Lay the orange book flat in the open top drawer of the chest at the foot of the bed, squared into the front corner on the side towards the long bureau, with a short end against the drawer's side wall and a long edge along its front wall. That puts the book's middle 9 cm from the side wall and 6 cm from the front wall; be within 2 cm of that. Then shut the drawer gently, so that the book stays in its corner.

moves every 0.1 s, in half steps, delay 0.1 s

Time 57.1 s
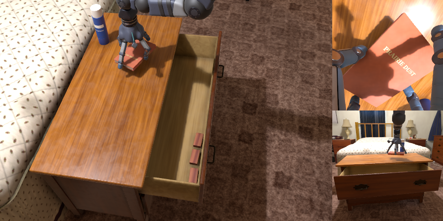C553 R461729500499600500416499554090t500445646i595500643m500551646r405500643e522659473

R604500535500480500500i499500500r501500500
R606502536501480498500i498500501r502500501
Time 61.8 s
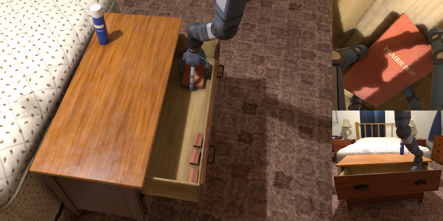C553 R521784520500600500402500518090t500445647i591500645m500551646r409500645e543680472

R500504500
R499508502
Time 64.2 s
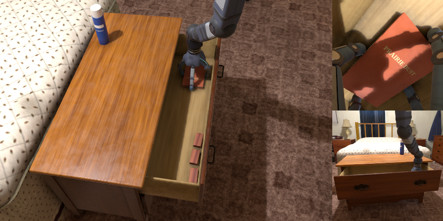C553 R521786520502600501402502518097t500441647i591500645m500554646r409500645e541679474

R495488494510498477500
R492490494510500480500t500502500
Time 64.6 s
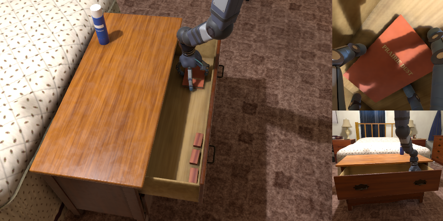C553 R520784519517598508403515518096t500442647i591500645m500554646r409500645e538679473

R478500483t500497500i514500492m500507500r486500492
R481500485i513500491r487500491
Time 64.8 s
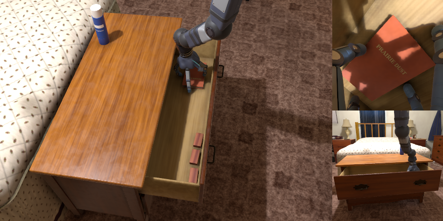C553 R518784517518598508403516518099t500441647i599500641m500557646r401500641e537679472

R489500491t500499500i510500492r488500491
Rt500499500i508500493r491500493
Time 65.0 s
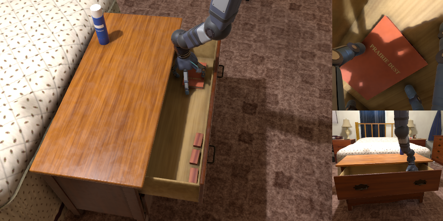C553 R516784516518598508403516518104t500440647i606500636m500560646r394500636e537679472

Ri507500495
Rr497500497
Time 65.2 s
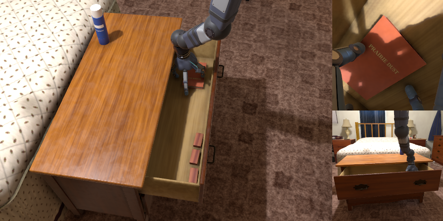C553 R516784516518598508403516518105t500439647i611500632m500561646r387500631e537679472

Rt500516500i492500506m500488500r502500501
Rt500518500i489500508m500489501r510500508
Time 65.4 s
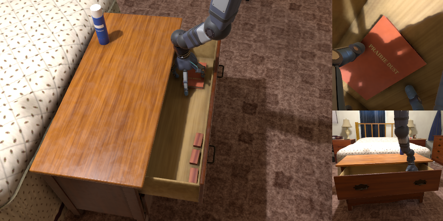C553 R516784516518598508403516518105t500440647i614500630m500561646r387500631e537679472

Ri489500508m500490500r506500505
Ri488500507m500491500
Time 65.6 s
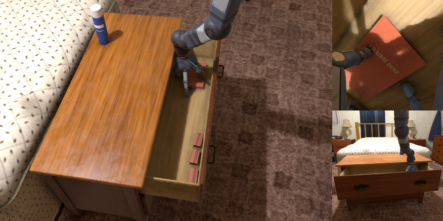C553 R516784516518598508403516518082t500454647i605500636m500552647r394500637e537679472

Ri488500507m500491500r499500500
Ri490500505m500492501r501500500
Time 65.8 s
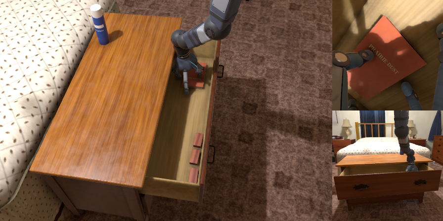C553 R516784516518598508403516518075t500457647i599500640m500548647r395500637e537679472

Ri492500504m500492500r502500502
Ri494500502m500492500r506500503
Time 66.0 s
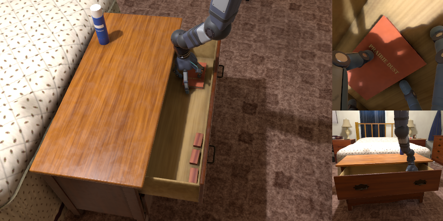C553 R516784516518598508403516518070t500457647i593500643m500543647r397500638e537679472

Ri495500502m500491500r507500504
Ri495500501m500492500
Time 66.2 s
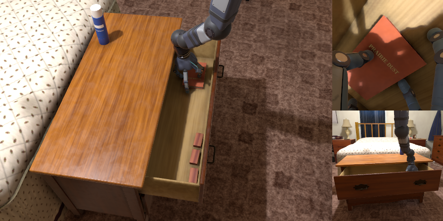C553 R516784516518598508403516518065t500457647i589500645m500538647r400500640e537679472

Ri495500501r506500503
Ri496500501m500492498r505500502
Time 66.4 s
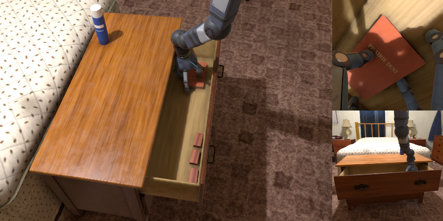C553 R516784516518598508403516518061t500457647i586500645m500534647r403500642e537679472

Ri495500501m499491497r505500502
Ri495500501m499491497r505500502
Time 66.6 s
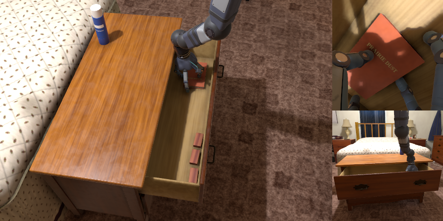C553 R516784516518598508403516518058t500457647i584500646m500531647r407500643e537679472

Rr505500502
Ri496500500m500498499
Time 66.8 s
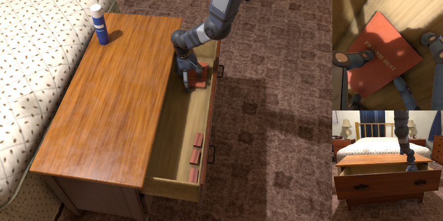C553 R516784516518598508403516518054t500457647i581500646m500527645r409500644e537679472

Ri496500500m500504501r504500501
Ri496500500m501510503
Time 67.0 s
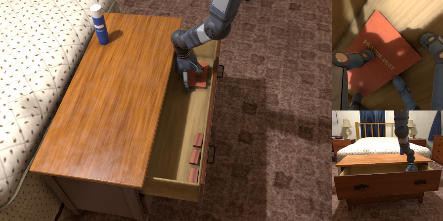C553 R516784516518598508403516518052t500457647i578500647m499525645r412500645e537679472

R502500501i496500500m501507502r503500500
R507500508498500499500i496500500m500503501r503500500
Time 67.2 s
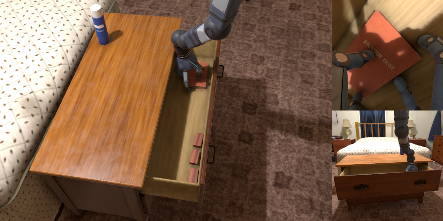C553 R516784516518598508403516518058t500457647i576500647m500531647r414500646e537679472

R512500517500500497500m500499500r504500501
R515500524r505500501
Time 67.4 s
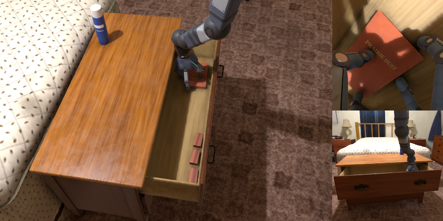C553 R517784517519598508403517518059t500457647i573500647m500533647r416500646e536679473

R516500522500500497500r505500501
R517500523i498500500
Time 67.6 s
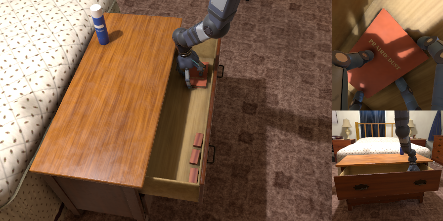C553 R519784519519598508403518518059t500457647i574500646m500532647r419500646e536679474

R517500523500500497500i496500501r504500500
R519500522i495499501r504500500
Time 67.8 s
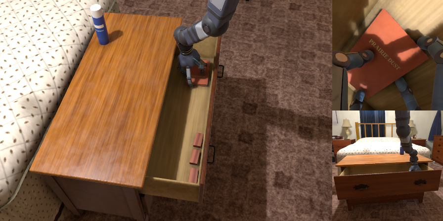C553 R521784521520598507403519518059t500457647i573500646m500532647r421500647e535678476

R516500522500500497500i495499501m500499499r504500500
R515502519
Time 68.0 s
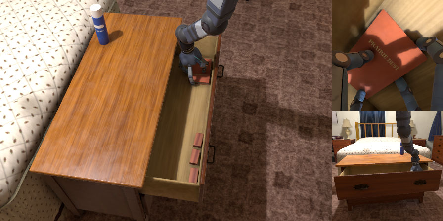C553 R522784524521598507403519518059t500457647i571500647m500532647r424500647e534678477

R513500520500500497500i498500500
R512500517i500501500
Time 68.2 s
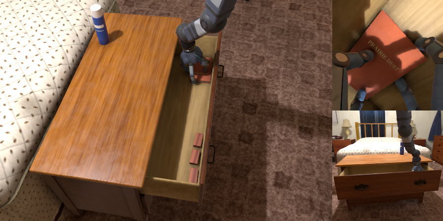C553 R524784526522597507404520518058t500457647i570499647m500531646r425500647e534677480

R510500513i502501500
R509500512i503501499
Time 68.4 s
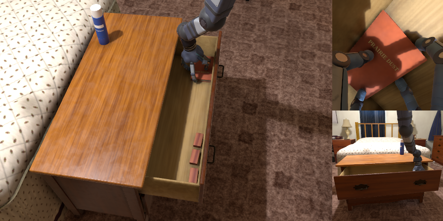C553 R525784527522597507404521518058t500457647i571500647m500531646r426500647e533677481

R509500512i504500499m500500501
R509500512
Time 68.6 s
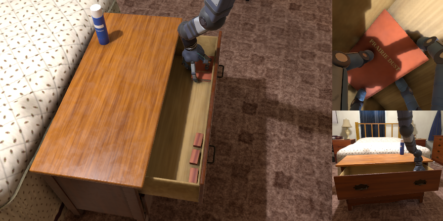C553 R526784529522597507404521518059t500457647i574501646m500532646r426500647e533677482

R508500509i499499500
R505500506i495498501m499497500
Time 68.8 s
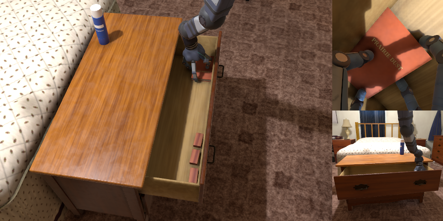C553 R527784529522597507404521518060t500457647i577501645m500533647r426500647e533676483

Ri489498503m499495499
Ri488497502m499494498
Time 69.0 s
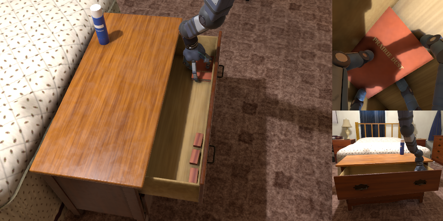C553 R527784530522597507404521518060t500457647i578500645m500533648r426500647e533676484

hold
R502498501
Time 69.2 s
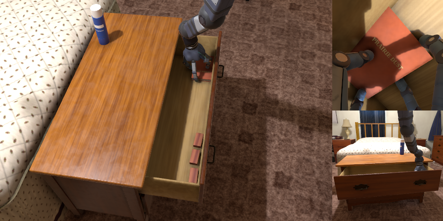C553 R527784530522597506404521518059t500457647i576500646m499532647r426500647e533676484

R494492495i494500501m501499499
R484480488500500503500i492501502m502499499
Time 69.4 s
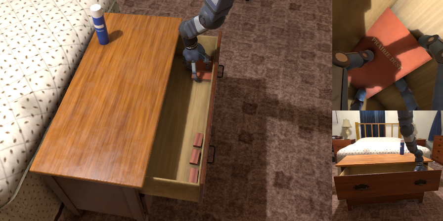C553 R527784529522597506404521518058t500457647i575499646m499532647r426500647e533676483

R482460484497500513500i490503502m503499499
R487440485494500521500i493503502m501500500
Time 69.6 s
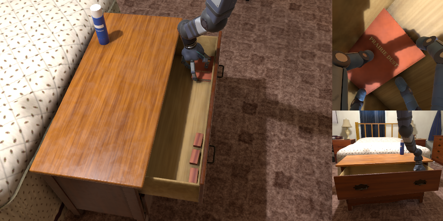C553 R524781528520598506403519518057t500457647i571500647m501531646r426500647e534677480

R494426485491502526500i501500500m499501501
R492438491493502522500i505499499
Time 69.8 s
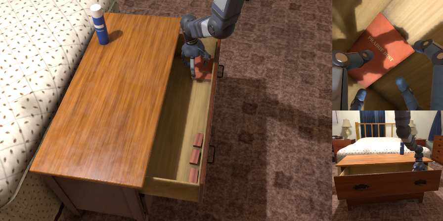C553 R523774526512599504402511518057t500457647i566502648m501530646r426500647e540679474

R498470496
Ri504499499
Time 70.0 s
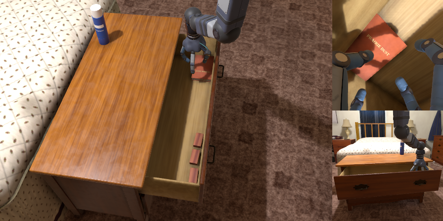C553 R522768525505600502402504518058t500457647i570501647m500532647r426500647e544680468

hold
R500494500499500502500
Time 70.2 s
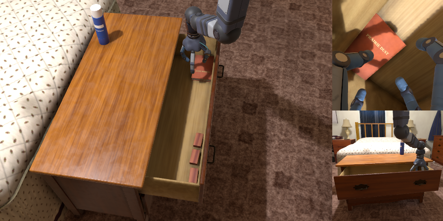C553 R522768525504600502402504518058t500457647i571500647m500532647r426500647e544680468

R498482496498500506500
R498466493497500508500
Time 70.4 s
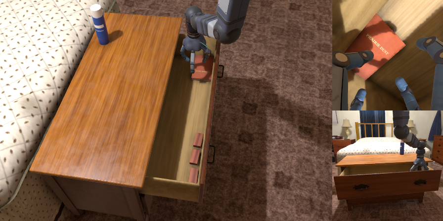C553 R522767525503600501402503518058t500457647i572500647m500532647r426500647e544680468

R500448490498500506500
R499430489
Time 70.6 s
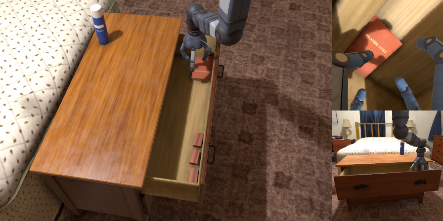C553 R522763524501600500402501518058t500457647i572500647m500532647r426500647e545680466

R501418486
R503414482
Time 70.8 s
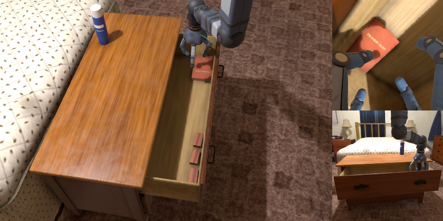C553 R522755523500600500402500518058t500457647i572500647m500532647r426500647e547680463

R510422480
R515436481
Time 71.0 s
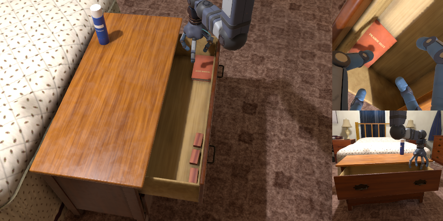C553 R522746521500600501402500518058t500457647i572500647m500532647r426500647e548680460

R513452487
R509470492
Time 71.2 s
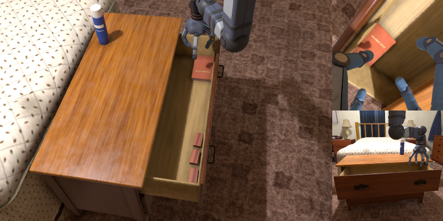C553 R524739519500600501402500518058t500457647i572500647m500532647r426500647e549680457

R504488495
R501498498
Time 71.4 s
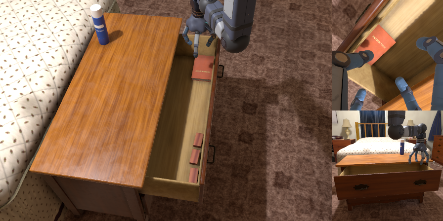C553 R525737518500600501402500518058t500457647i572500647m500532647r426500647e549680456

hold
hold
R513500493t500504500i537500487m500508500r465500487
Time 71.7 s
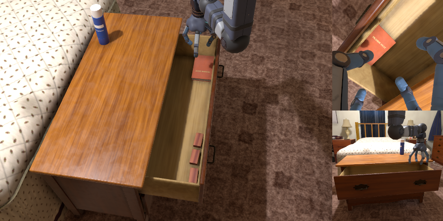C553 R525737518500600500402500518058t500457647i572500647m500532647r426500647e549680456

R526500482t500500499i536500487m500511500r463500485
R543500470t500496500i529500488m500513500r472500487
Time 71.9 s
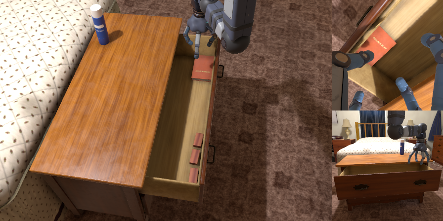C553 R527737517500600500402500518060t500459647i591500643m500535647r407500643e550680456

R557500465t500491500i512500492m500513500r488500491
R572500455t500489500i508500494m500512499r493500494
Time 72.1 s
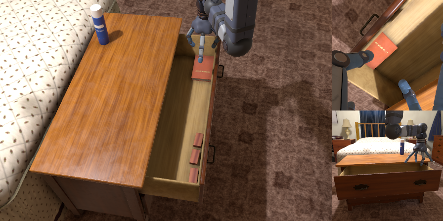C553 R532737514500600500402500518071t500456647i608500635m500543647r391500634e550679451

R584500446t500489500i506500495m500512500
R592500442t500489500m500512500
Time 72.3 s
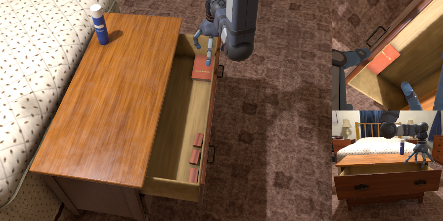C553 R540736509499600500402499518085t500449647i612500631m500550647r387500631e550678445

R595500442t500489500m500512500
R592500442t500489500m500512500
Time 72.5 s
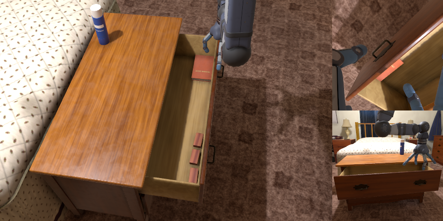C553 R550736503499600500402499518099t500442647i614500629m500557647r386500629e547676437

R585502444t500489500m500512500
R574508453t500488500m500512500
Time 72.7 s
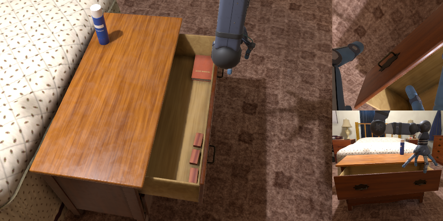C553 R559736496499600500402499518113t500435647i615500629m500564647r386500629e539675434

R562514462t500488500m500512500
R546520472t500490500m500512499
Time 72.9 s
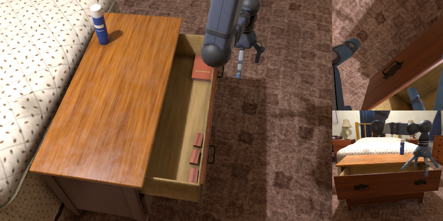C553 R566738492499600501402499518128t500428647i615500629m500572647r386500629e531674435

R532526481t500491500m500511499
R521540489t500493500m500509499
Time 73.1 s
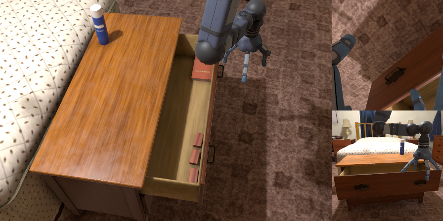C553 R571740489499600500402499518142t500421647i615500629m500579647r386500629e527674438

R516554489t500495500
R508570493m500502500
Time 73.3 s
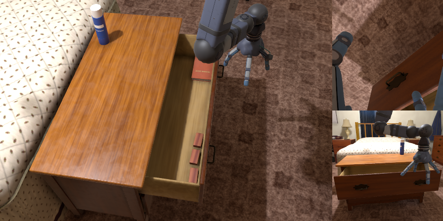C553 R573744488500600500402500518150t500416647i615500629m500585646r386500629e526675440

R500578497
R494568501
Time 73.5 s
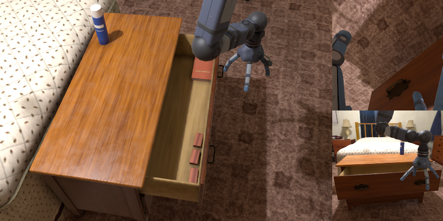C553 R573753487499600500402499519150t500414647i615500629m500586646r386500629e525675443

R492552501
R485534503
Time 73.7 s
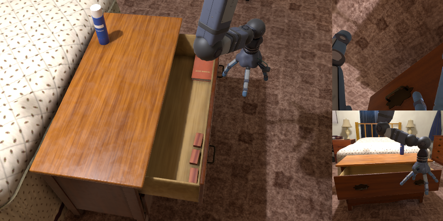C553 R573759487499600500402499518150t500414647i615500629m500586646r386500629e526675444

R481520505
R476510505
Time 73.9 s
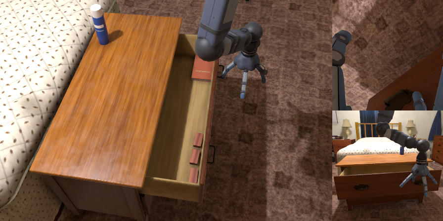C553 R571763488500600500402500518150t500414647i615500629m500586646r386500629e527676444

R472504504
R466504504500500503500
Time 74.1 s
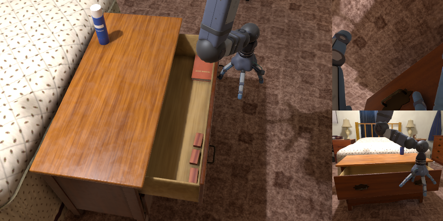C553 R568763488500600500402500518150t500414647i615500629m500586646r386500629e528675442

R460506507501500508500
R444510510502500514500
